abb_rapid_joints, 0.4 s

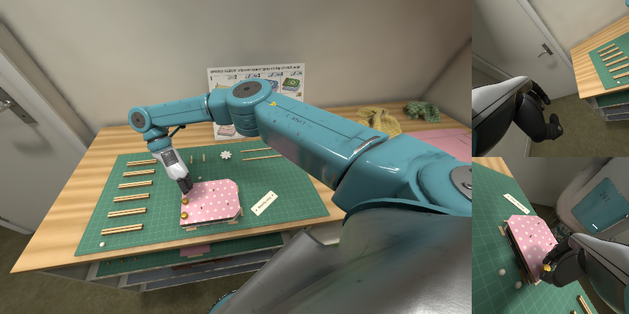R joints 94 9 -104 55 122 -100 -132, 477 -97 68, 0 0 -100, -100 6 0, 13, tips 15 33 125, 24 61 126, 6 60 125. L joints 59 109 -18 123 104 -77 26, 362 417 355, 0 0 -100, -100 0 0, 13, tips 17 -27 107, 17 -67 108, 6 -44 74. Torso joints 284. Base. Head -37 47. Camera 141 -48 519, 54 -41 -73, -60 -80 0
T_ROB_R: MoveAbsJ [93.7,9.3,-103.9,55.3,122.1,-100.2,-132.0], vmax, fine, tool0;
T_ROB_R: g_MoveTo 12.6;
T_ROB_R: Set_thumb [15.0,32.7,124.5];
T_ROB_R: Set_index [23.6,60.5,125.9];
T_ROB_R: Set_middle [6.0,59.9,125.3];
T_ROB_L: MoveAbsJ [59.2,109.2,-18.4,123.4,103.9,-76.9,26.5], vmax, fine, tool0;
T_ROB_L: g_MoveTo 13.2;
T_ROB_L: Set_thumb [17.1,-26.9,106.9];
T_ROB_L: Set_index [17.3,-66.8,108.0];
T_ROB_L: Set_middle [6.3,-43.5,74.0];
Set_torso [284.0];
Set_base [0.0,0.0,0.0];
Set_head [-36.9,47.1];

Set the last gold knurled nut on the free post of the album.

T_ROB_R: MoveAbsJ [92.9,9.1,-103.9,54.6,121.6,-99.8,-132.4], vmax, fine, tool0;
T_ROB_R: g_MoveTo 0.0;
T_ROB_R: Set_thumb [15.5,41.0,122.4];
T_ROB_R: Set_index [22.6,55.5,124.5];
T_ROB_R: Set_middle [6.0,56.7,124.0];
T_ROB_L: Set_thumb [17.0,-27.0,106.9];
T_ROB_L: Set_index [18.2,-66.5,108.0];
T_ROB_L: Set_middle [6.3,-43.6,74.2];
